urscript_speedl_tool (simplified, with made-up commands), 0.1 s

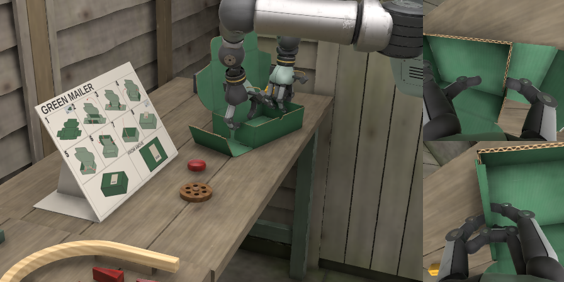R 234 650 1815, -7 100 -6, -69 -9 -71, 0, tips 0 -20 143, 23 2 142, 0 -25 88, -23 3 142. L 104 636 1639, 19 96 20, -67 27 -69, 40, tips 0 30 129, 23 -102 129, 0 -28 131, -23 -103 129. Base. Camera 702, 0 39 92, 100 -1 0

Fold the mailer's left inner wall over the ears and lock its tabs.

right: speedl(in_tool([0.003, -0.002, -0.013, 0.00, 0.00, 0.00]), a=5)
right: rq_move(255)
right: set_thumb([0.000, 0.000, 0.000])
right: set_index([0.000, 0.041, 0.020])
right: set_middle([0.000, 0.000, 0.000])
right: set_ring([0.000, 0.037, 0.024])
left: speedl(in_tool([-0.026, 0.075, -0.077, 0.12, 0.00, 0.00]), a=5)
left: rq_move(174)
left: set_thumb([0.000, 0.000, 0.000])
left: set_index([0.000, 0.000, 0.000])
left: set_middle([0.000, 0.000, 0.000])
left: set_ring([0.000, 0.000, 0.000])
set_base([0.000, 0.000, 0.00])
